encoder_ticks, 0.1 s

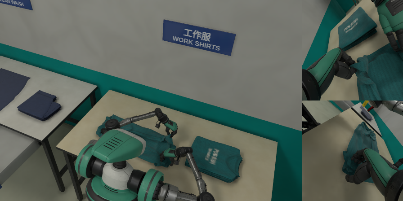R joints 51 68 -34 122 106 -71 -44, 425 -165 831, 0 9 -100, 7 99 9, 55, tips 15 12 124, 21 82 125, 4 81 126, -12 82 122, -28 84 109. L joints 104 6 -78 58 99 -66 -32, 618 -119 890, 3 1 -100, -17 98 0, 0, tips 15 -36 123, 21 -49 125, 5 -44 124, -12 -47 122, -28 -49 109. Torso joints 135. Base. Camera -638 -510 2336, 70 31 -65, 42 -91 2
2633,2827,1665,3441,3254,1235,1547,55,15,12,124,21,82,125,4,81,126,-12,82,122,-28,84,109,3235,2111,1163,2705,3173,1296,1689,0,15,-36,123,21,-49,125,5,-44,124,-12,-47,122,-28,-49,109,135,0,0,2048

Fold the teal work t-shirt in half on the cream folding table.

2618,2829,1660,3440,3247,1248,1537,55,15,12,124,21,82,125,4,81,126,-12,82,122,-27,83,109,3236,2111,1163,2704,3173,1296,1689,0,21,-73,102,18,-25,113,5,-35,118,-12,-47,122,-28,-48,109,135,0,0,2048
